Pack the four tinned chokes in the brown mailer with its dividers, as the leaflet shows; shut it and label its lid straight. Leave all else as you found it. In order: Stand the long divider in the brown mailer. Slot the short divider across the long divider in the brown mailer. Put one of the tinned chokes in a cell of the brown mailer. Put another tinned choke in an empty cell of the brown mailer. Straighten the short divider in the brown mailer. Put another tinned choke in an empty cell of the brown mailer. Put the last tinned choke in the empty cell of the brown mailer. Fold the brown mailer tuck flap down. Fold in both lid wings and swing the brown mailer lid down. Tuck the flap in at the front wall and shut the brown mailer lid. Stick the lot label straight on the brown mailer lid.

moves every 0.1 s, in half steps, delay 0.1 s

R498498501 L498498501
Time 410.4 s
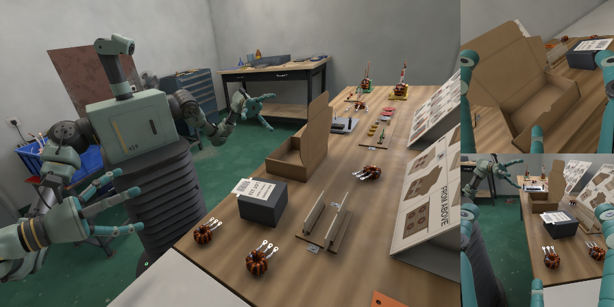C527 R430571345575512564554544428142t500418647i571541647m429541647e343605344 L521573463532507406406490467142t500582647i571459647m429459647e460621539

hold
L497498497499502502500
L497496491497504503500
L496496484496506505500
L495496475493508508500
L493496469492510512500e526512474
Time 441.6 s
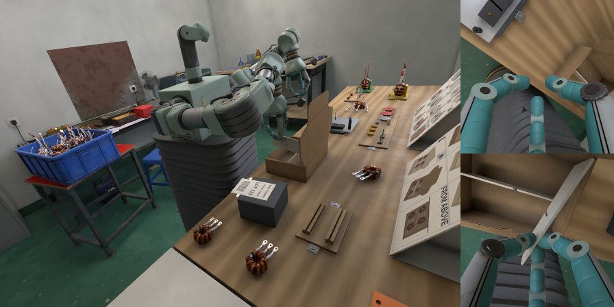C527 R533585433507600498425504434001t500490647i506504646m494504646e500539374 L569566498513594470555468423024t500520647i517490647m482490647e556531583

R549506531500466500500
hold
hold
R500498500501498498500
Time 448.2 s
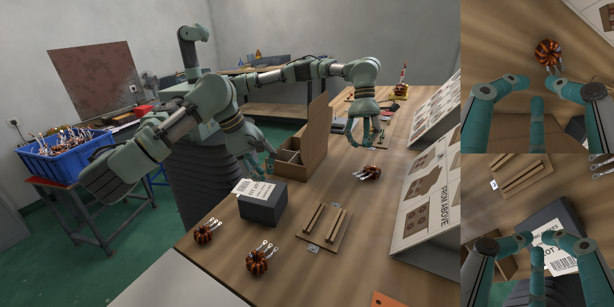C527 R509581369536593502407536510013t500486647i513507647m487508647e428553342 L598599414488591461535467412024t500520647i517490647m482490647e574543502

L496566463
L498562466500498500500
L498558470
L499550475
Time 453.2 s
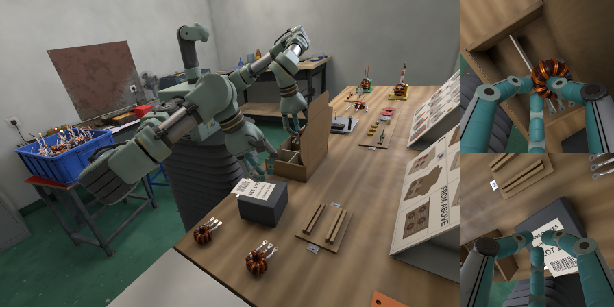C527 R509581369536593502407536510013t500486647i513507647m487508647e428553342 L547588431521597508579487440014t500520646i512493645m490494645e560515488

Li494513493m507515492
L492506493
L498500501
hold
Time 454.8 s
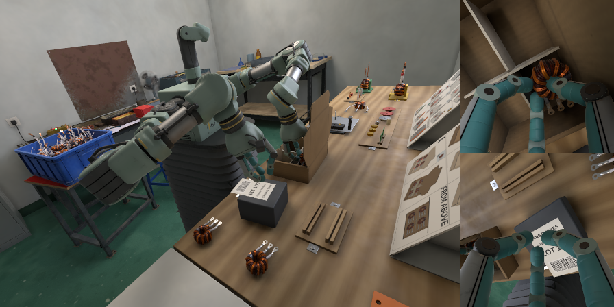C527 R509581369536593502407536510013t500486647i513507647m487508647e428553342 L547607423525597507581483444014t500520646i512493645m490494645e561527480

L499520502
L499506502
hold
hold
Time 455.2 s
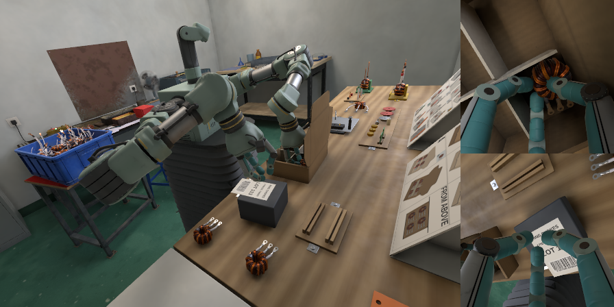C527 R509581369536593502407536510013t500486647i513507647m487508647e428553342 L547610423525597507581483444014t500520646i513494645m490494645e561529479

Lt500499500i504497499m496497499
Lt500499500
Lt500499500m495498500
Li504497499m495498499
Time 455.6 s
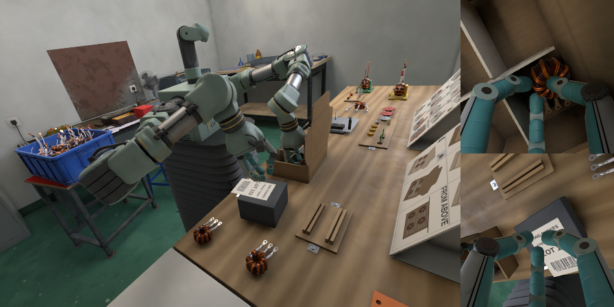C527 R509581369536593502407536510013t500486647i513507647m487508647e428553342 L548610423525597507581483444019t500520647i515492644m487492644e561529479

Li505497500m494497501
Li506495501m496498501
L499498504i507493503m498499501
Lt500501500i505493503
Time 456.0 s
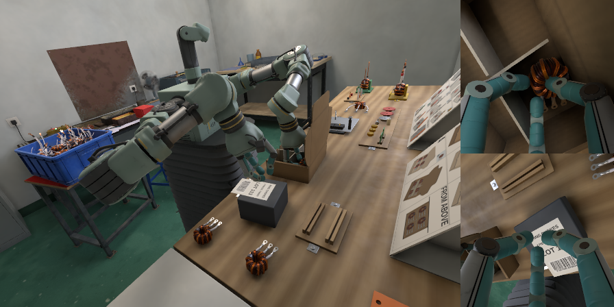C527 R509581369536593502407536510013t500486647i513507647m487508647e428553342 L548610423525597507581483444025t500519647i519491644m482489645e561529479

Li502493503
Li500494502
L499498504500500500500i497495501
Li495496500
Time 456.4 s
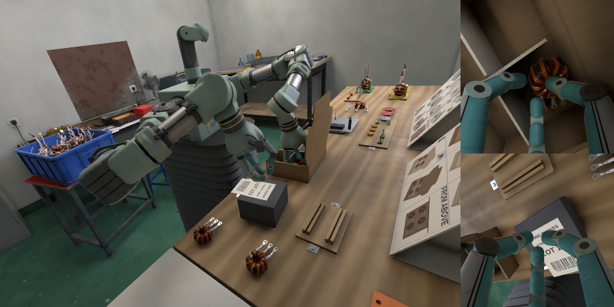C527 R509581369536593502407536510013t500486647i513507647m487508647e428553342 L548610423525597507581483444027t500519646i521489646m482489645e561529479

Li494497499
Li495498499
Li497499499
Li501499499
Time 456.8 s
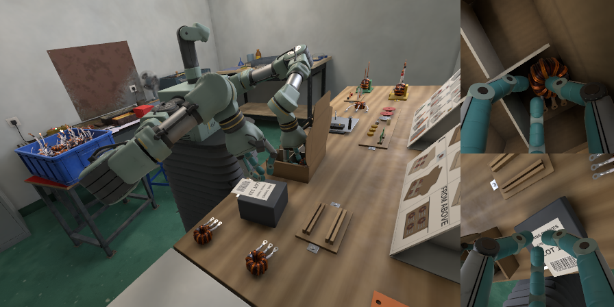C527 R509581369536593502407536510013t500486647i513507647m487508647e428553342 L548610423525597507581483444023t500519646i515489645m482489645e561529479

Li505500499
Li507501500
L499498502i509500501
L499494502i508499502
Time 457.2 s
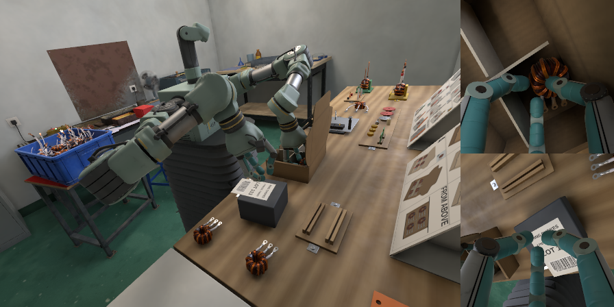C527 R509581369536593502407536510013t500486647i513507647m487508647e428553342 L547610423525597507581483444026t500520646i520491644m482489645e561529479

L499488502i505498503
L499480502i501498502
L499474502i496497502
L499476502i492497500
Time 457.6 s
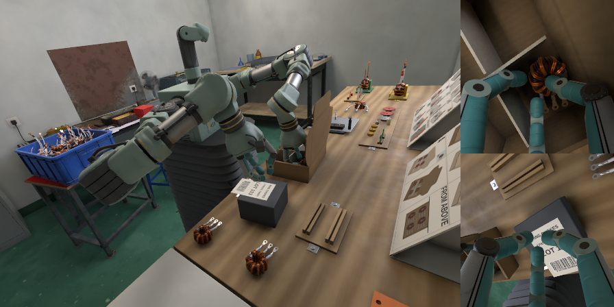C527 R509581369536593502407536510013t500486647i513507647m487508647e428553342 L547608423525597507581483444028t500520646i523489647m482489645e561528480

Li493499499
Li498502498
Li501502499
hold
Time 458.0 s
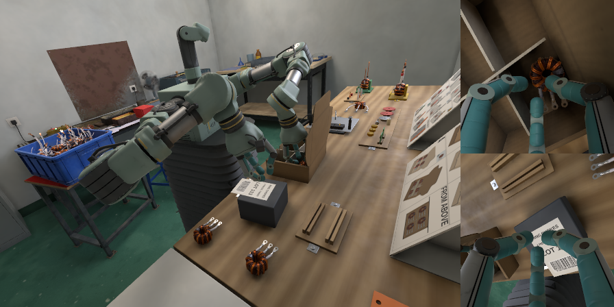C527 R509581369536593502407536510013t500486647i513507647m487508647e428553342 L547606423525597507581483444025t500520646i518489645m482489645e560527480

Li502501500
hold
Li501500500
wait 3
R514504473497500503500t500495500i504502500m496502500 L497474503
R532510441493498508500t500494500i505503500m495502500 L494448505
R551516407488498513500i504502500 L486422511
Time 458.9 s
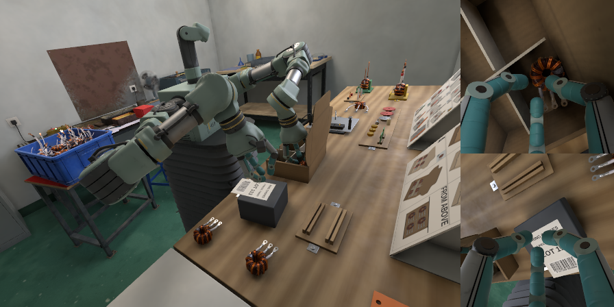C527 R511582364534594501406534509021t500481647i516509647m484509647e429553342 L547602423525597507581483444026t500520647i519490645m482489645e560525480

R560520389485498514500t500498500m498501500 L479414523499502502500i499500501m500500501
R565522380482498518500 L486422548495508503500
R566524376478498518500 L502434578490516505500
R568524376475498520500 L528452609486520506500m500501501
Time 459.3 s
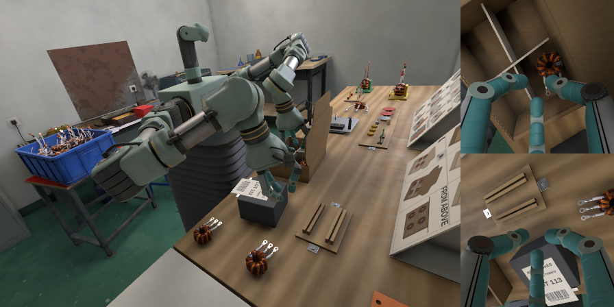C527 R520586347527596495404527505024t500480647i517510647m483510647e438551342 L545592428524597504580483442026t500520647i518490646m482489646e561517488

R570524377471498521500 L548464627486522506500
R570524377467498519500 L559476637486520506500
R569524374465498521500 L565478640486520504500
R565526373463500518500 L569480640484520504500
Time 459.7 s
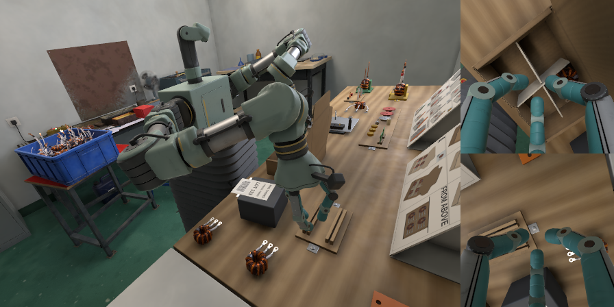C527 R531590328516597481401517501024t500480647i517510647m483510647e453548345 L553587448521598493573480435025t500520647i518490646m482490647e569515514

R562526377463500518500 L571478638484522504500
R557524387466500517500 L576478636483522501500
R550518404469500514500 L579478634481524501500
R532512434476500510500 L581480633479524500500
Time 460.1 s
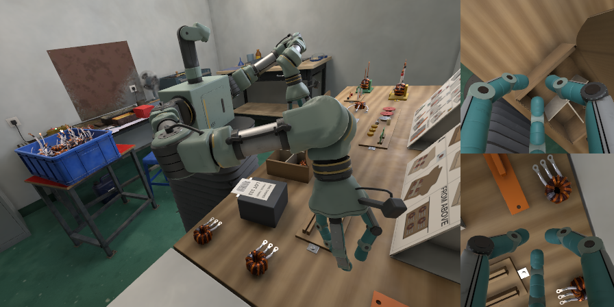C527 R541595307506593463400506499024t500480647i517510647m483510647e468547350 L567584471518596480564474428025t500520647i518490646m482490647e570520547

R517504465 L582480631479522500500
L579482628482520499500
L573486620484518497500
L551490586
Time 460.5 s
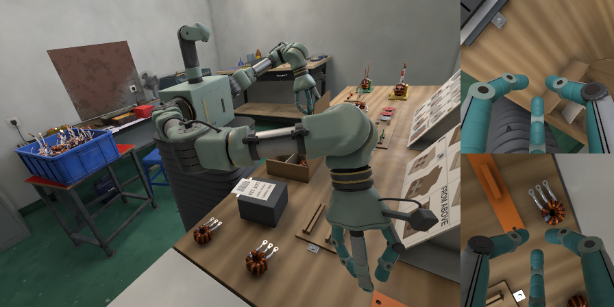C527 R542595304505591459400505498024t500480647i517510647m483510647e473548352 L577582488515594470557467425025t500520647i518490646m482490647e562531575

hold
L511496518
hold
hold
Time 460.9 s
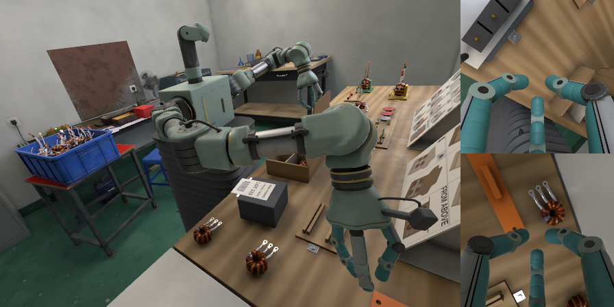C527 R542595304505591459400505498024t500480647i517510647m483510647e473548352 L581581493515593467554465424025t500520647i518490646m482490647e558534581

L498498501
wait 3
R498498499 L496498499
hold
hold
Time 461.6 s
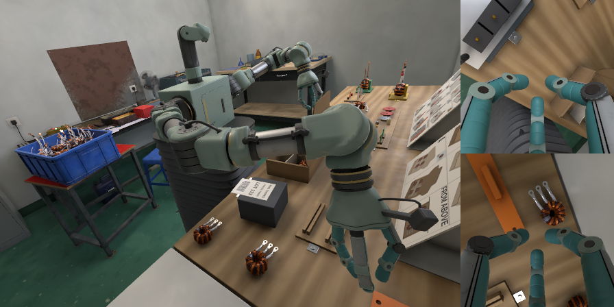C527 R542595304505591458400505498024t500480647i517510647m483510647e473548352 L581581494515593467554465424025t500520647i518490646m482490647e558534581

hold
hold
R493518488
R492540477502502501500
R489560466502504501500
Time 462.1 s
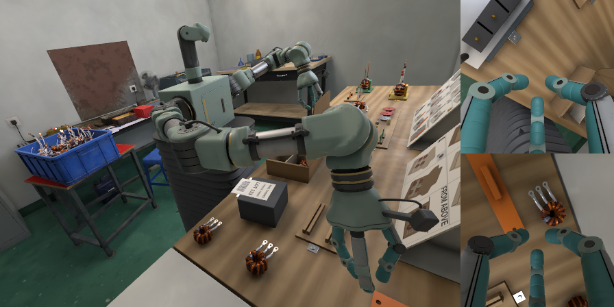C527 R542596303505591458400505498024t500480647i517510647m483510647e473549352 L581581494515593467554465424025t500520647i518490646m482490647e558534581

R490566464502506501500
R489562466
R488558469
R488550471
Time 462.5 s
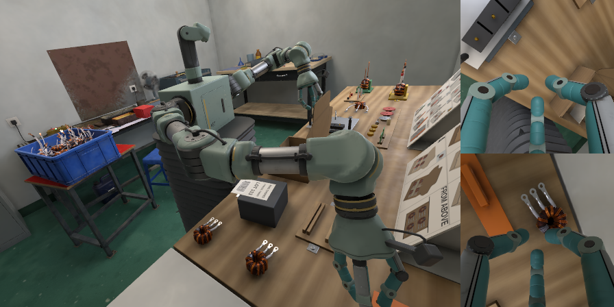C527 R541606298503591459400504501024t500480647i517510647m483510647e476555353 L581581493515593467554465424025t500520647i518490646m482490647e558534581

R488544476
R492530485
hold
Ri500501500
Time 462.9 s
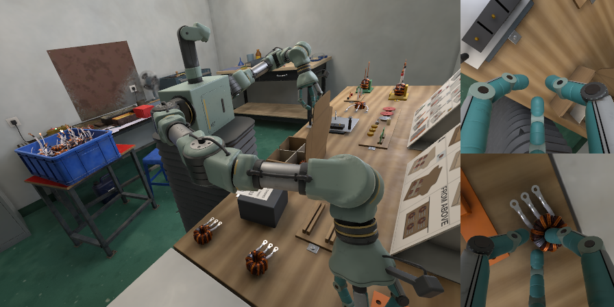C527 R540613294503591459400504501024t500480647i517509646m483510647e477558354 L581581493515593467554465424025t500520647i518490646m482490647e558534581

Ri500502500
hold
hold
Rt500505500m505497500
Ri501502501
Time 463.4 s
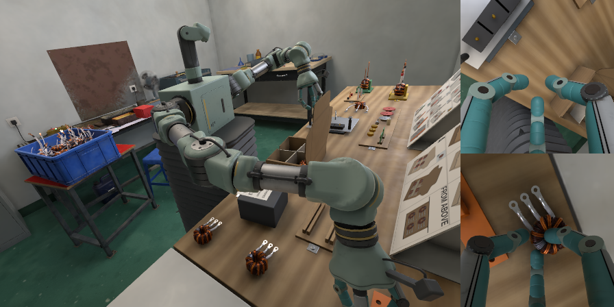C527 R540613294503591459400504501023t500481647i517509646m483510647e477558354 L581581494515593467554465424025t500520647i518490646m482490647e558534581

Rt500505500m501500500
Rt500503499i496499499m505497498
Rt500508496i487494494m512493493
Rt500514492i480490489m520489488
R496490501t500515492i478489488m521489487
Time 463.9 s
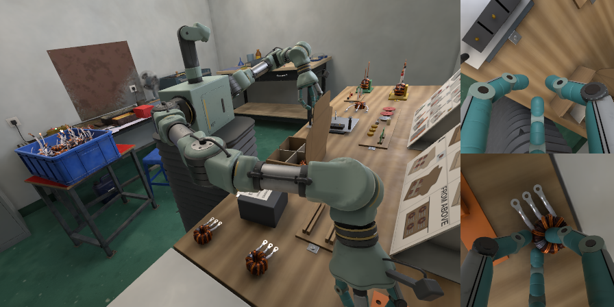C527 R540614294503591459400504501019t500485646i518509646m485508647e477558354 L581581494515593467554465424025t500520647i518490646m482490647e558534581

R496476501
R497458503501506498500t500513493
R497444511502512494500i481489489m519493489
R496434534503522489500i480488488m519494489
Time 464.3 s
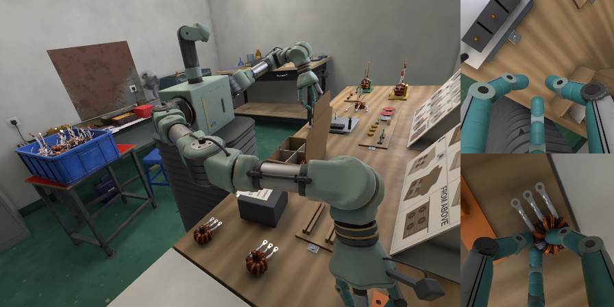C527 R540611294503591460400504503015t500486646i517509646m487505646e477556353 L581581493515593468554465424025t500520647i518490646m482490647e558534581

R491426566506530485500
R483426597508534481500i481488489m519496490
R478428623510536482500
R473436638510536482500e442460478
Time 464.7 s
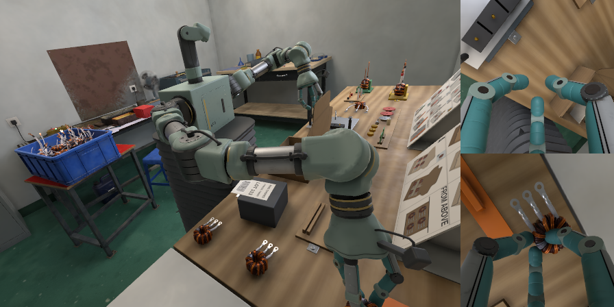C527 R539600303505592462402512517015t500486645i517509646m487505645e468550349 L581581493515593467554465424025t500520647i518490646m482490647e558534581

R471444646509534484500e452460486 Le501492496
R468452649510534486500i480488488m519497490e459464490
R467460653510532486500
R467466653512532487500
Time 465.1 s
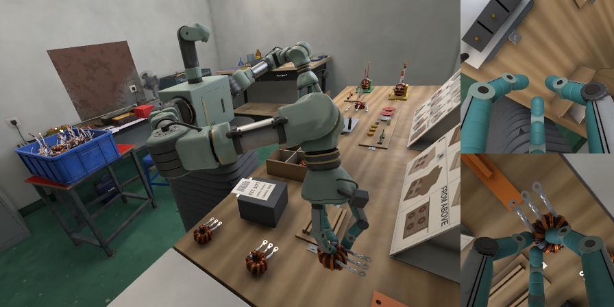C527 R534591328507594465410520537015t500487645i518509646m488506645e460545347 L581581493515593467554465424025t500520647i518490646m482490647e558533581

R466470655513534485500
R469474653515534486500
R470478656515536486500t501511494m519497491
R476482656517536486500e530490511
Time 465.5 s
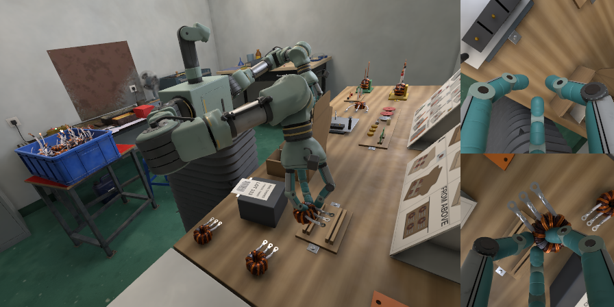C527 R530588349508595469418524552015t500487645i518509646m489506645e459543347 L581581493515593467554465424025t500520647i518490646m482490647e558533581

R480486657517538486500
R488490657517538484500
R494494659519540485500t501511495i478488487m517498491e566506524
R505500658521542485500e582514533
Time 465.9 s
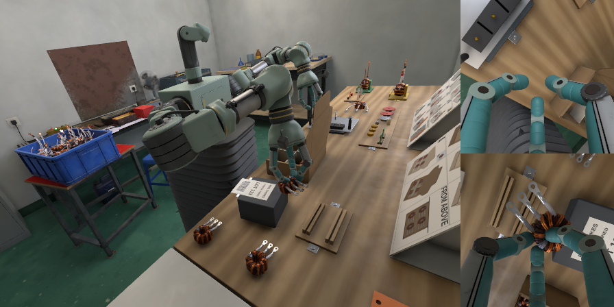C527 R528586373511596475432525569015t500487645i519508646m489506646e466543349 L581581493515593467554465424025t500520647i518490646m482490647e558533581

R514502655523544486500e592514542
R528504650525546487500t501510495e596518548
R540506646525546487500t501510494e604528558
R552506639527546487500t501510494i477489486
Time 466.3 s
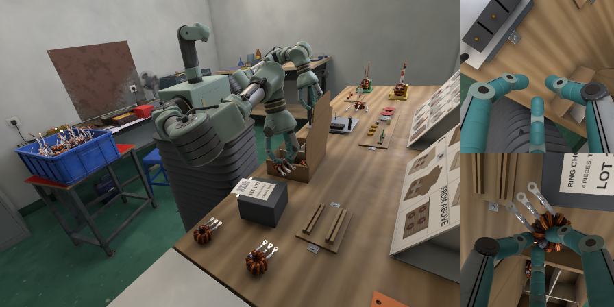C527 R532587400514598485455520587015t500487645i519508646m490507646e480545356 L581581494515593467554465424025t500520647i518490646m482490647e558533581

R562506633527546487500t501510494e604538573
R575506627528548490500t501509495e598534577
R585506621528548490500t501509495e592532582
R595506616528546492500t502509495i476489486m516498492
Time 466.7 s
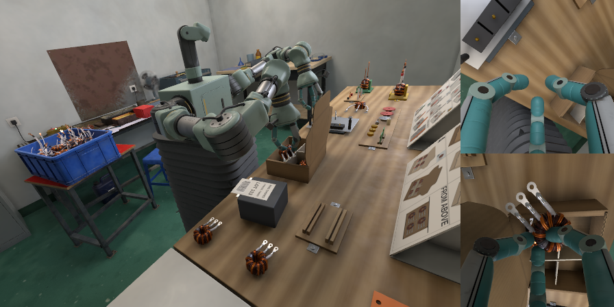C527 R541589418517598494476510597015t500488645i519508646m490507646e495550367 L581581494515593467554465424025t500520647i518490646m482490647e558533581

R600506611528546492500t502509495e582528587
R599504601526542491500t502509496e570526586
R591502588523538492500t502509496m515498492e558524578
R568500566518528495500t502508496
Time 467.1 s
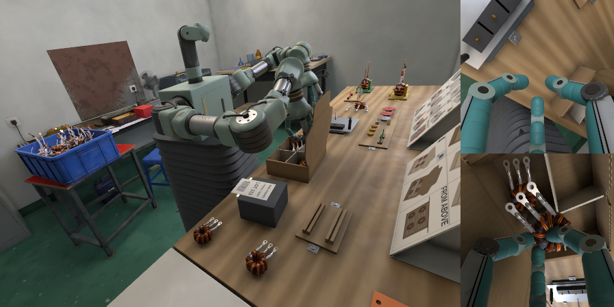C527 R559590437521598504503495600015t500487645i519508646m490507646e507554381 L581581494515593467554465424025t500520647i518490646m482490647e558533581

R540498539t502509495
Rt502509495
Rt502508495i475489485
Rt502508495
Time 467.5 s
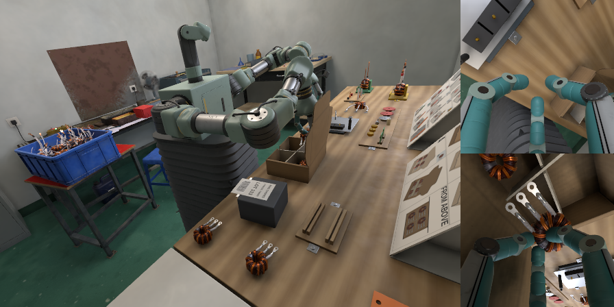C527 R564590442522597507510491599015t500488645i519509646m490507646e510556385 L581581494515593467554465424025t500520647i518490646m482490647e558533581

Rt502508496
Rt502508496m515499493
Rt502508496
Rt502508496
Rt502508496
Rt502508496
Rt502508496
Rt502508496
Rt502508496i474490485
Rt502508496
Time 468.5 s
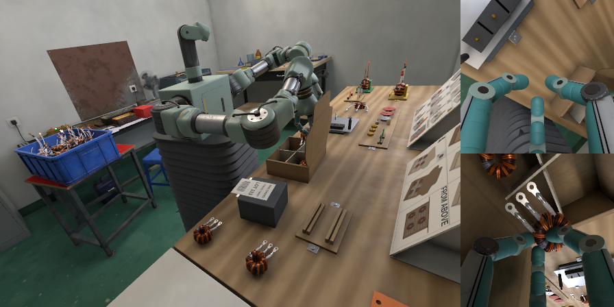C527 R564590442522597507510491599015t500487645i519509646m490507646e510556385 L581581494515593467554465424025t500520647i518490646m482490647e558533581

Rt502508496
R499500498502500501500t502508496
R506514493506500502500t502508496
R514530488510502503500t502508496i474489484
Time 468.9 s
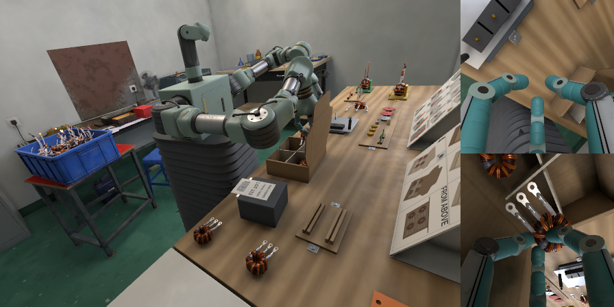C527 R564591442522597508510490599015t500487645i519509646m490507646e510557385 L581581494515593467554465424025t500520647i518490646m482490647e558533581

R517546486511502503500t502508496
R512554489t502508496
R504558493t502508496
R499558498t502508496
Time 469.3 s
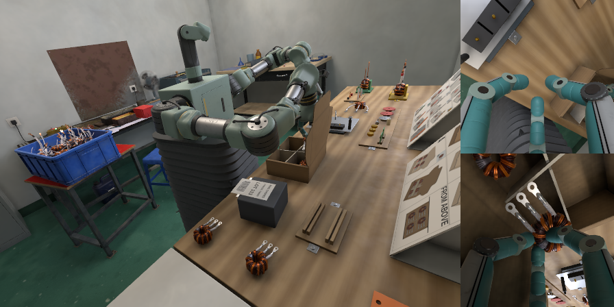C527 R567598440521597512511485598015t500487645i519509646m489507646e509564384 L581581494515593467554465424025t500520647i518490646m482490647e558533581

R496558499t502507497e491538495
R496554499t502506497e490532493
R497538497t502506497e493518494
Rt502505498i474488484e495514496
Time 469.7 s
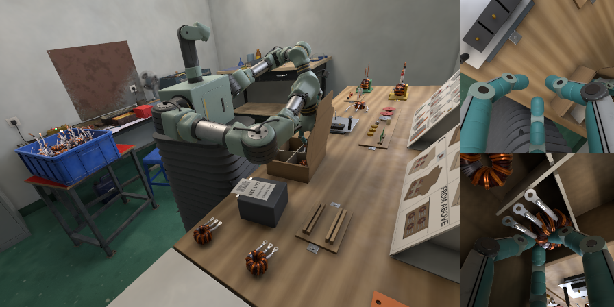C527 R567606441520597512511486598013t500489644i520510647m492508645e508568384 L581581494515593467554465424025t500520647i518490646m482490647e558533581

R499512496502500499500t502505498m512498494
Rt502505498
Rt502505497
Rt502506497m512499494
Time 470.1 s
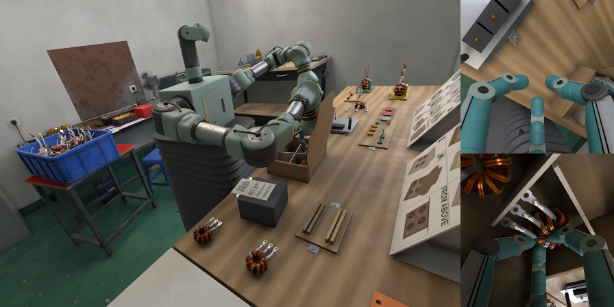C527 R567609440521597512511485598013t500489644i519510646m492507645e508569384 L581581493515593467554465424025t500520647i518490646m482490647e558533581

Rt502506497
Rt500493500m496502500
Rt500495499i479491489
Rt500494499i480491489m496504500
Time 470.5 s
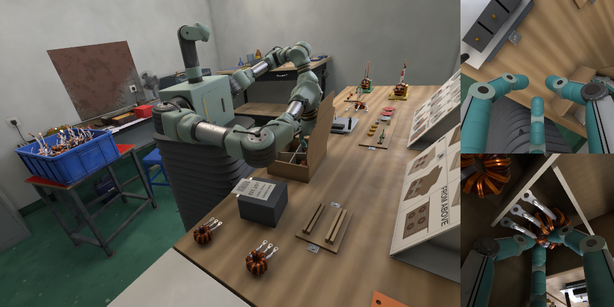C527 R567609440521597512511485598015t500485644i516509645m488506645e507569383 L581581494515593467554465424025t500520647i518490646m482490647e558533581

Rt500496498m498507499
Rt500498500m496504499
Rt500501501m496503499
Rt500505502m495502500
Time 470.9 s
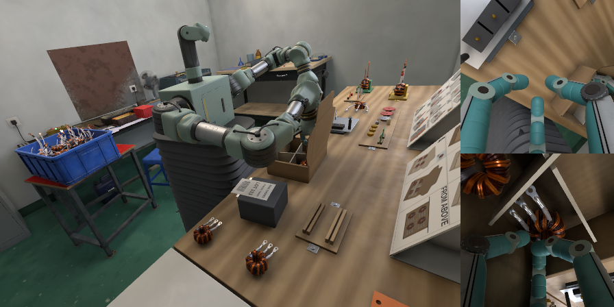C527 R567609440521597513511485598009t500481643i499501635m486511643e507569383 L581581494515593467554465424025t500520647i518490646m482490647e558533581

Rm494503500
R498498501t500501501m492504502
Rt500500499m491505503
Rt500499498m493505503
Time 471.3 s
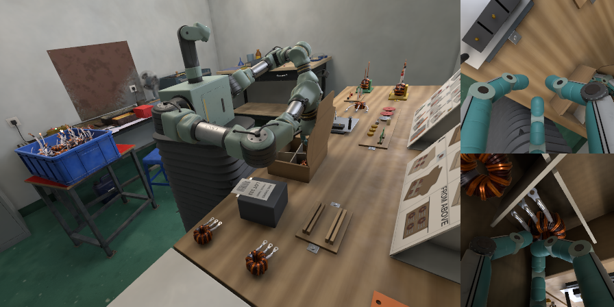C527 R567608440521597513511485598011t500484645i499501635m481512644e507569383 L581581494515593467554465424025t500520647i518490646m482490647e558533581

Rt500498498m496504503
Rt500499499m500503502
R498498499t500500501m505501501
Rm508499499
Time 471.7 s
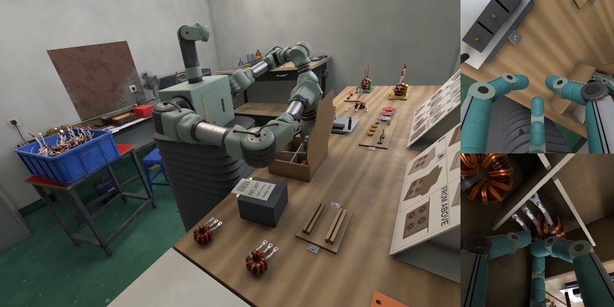C527 R567609440521597513511485598012t500483644i499501635m481515646e507569383 L581581494515593467554465424025t500520647i518490646m482490647e558533581

Rm510498497
Rt500495503i504502504m500496500
R498484499t500500502i516508511m500495501
R498464499t500499501i512506509m499496500
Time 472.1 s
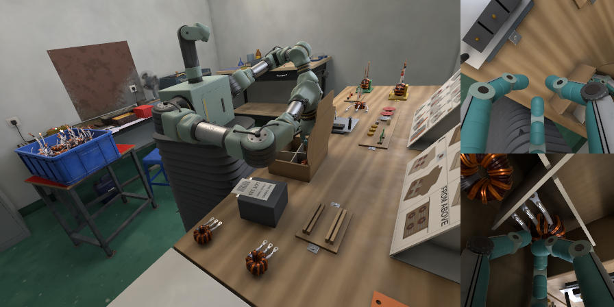C527 R567608440521597513511485598015t500482646i507505642m484510646e508569384 L581581494515593467554465424025t500520647i518490646m482490647e558533581

R499444502t500507497i502500502m508493496
R499432502t500512494i489493493m515490491
R482436503498504501500t500500502i505502503m499500502
R455448505494510505500t500498502i503501502m498501502
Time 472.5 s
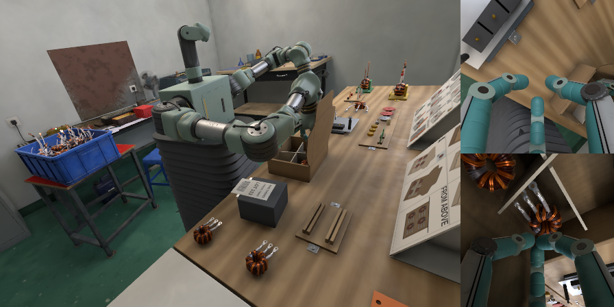C527 R566599441521597512512485598006t500487645i508504644m490505644e509563384 L581581494515593467554465424025t500520647i518490646m482490647e558533581

R422464508491516508500t500494504i509506505m493505505
R395480508490522514500
R397490503494524519500
R414496493502524528500t500499500
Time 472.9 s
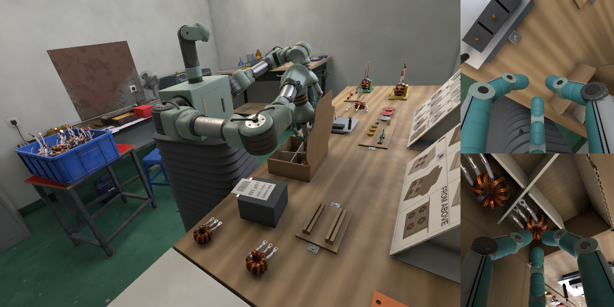C527 R552596441515599506523491597017t500483647i514508647m485508647e508558382 L581581494515593467554465424025t500520647i518490646m482490647e558533581

R430500481509520532500
R433504474513516533500
R442506477513510527500
R458504485
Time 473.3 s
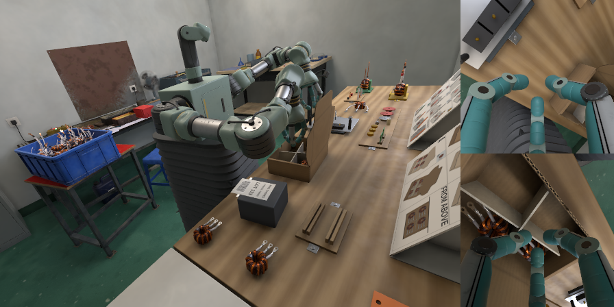C527 R542597438500599511533490594018t500483647i515509647m485509647e505560378 L581581494515593467554465424025t500520647i518490646m482490647e558533581

hold
hold
R496498499
hold
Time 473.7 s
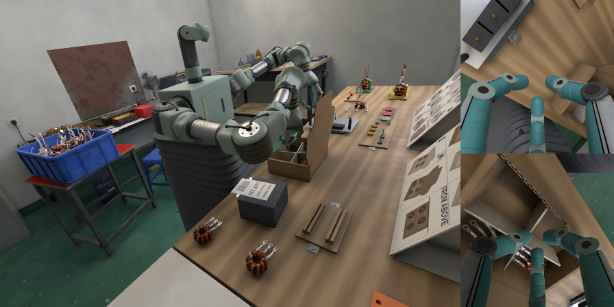C527 R540597438497599512534489594018t500483647i515509647m485509647e504561377 L581581494515593467554465424025t500520647i518490646m482490647e558533581

hold
hold
R496510499
R498520499
R498532499
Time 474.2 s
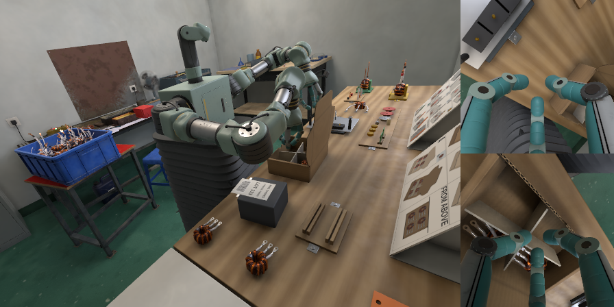C527 R540598438498599512534489594018t500483647i515509647m485509647e503562376 L581581494515593467554465424025t500520647i518490646m482490647e558533581

R498536499
R496536499501500498500
R496534499
R496524499
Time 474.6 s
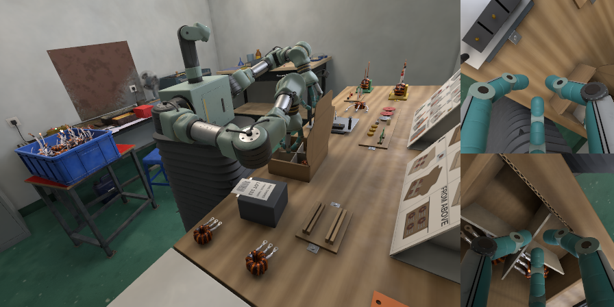C527 R541603438498599512534489594018t500483647i515509647m485509647e503567376 L581581494515593467554465424025t500520647i518490646m482490647e558533581

hold
hold
hold
hold
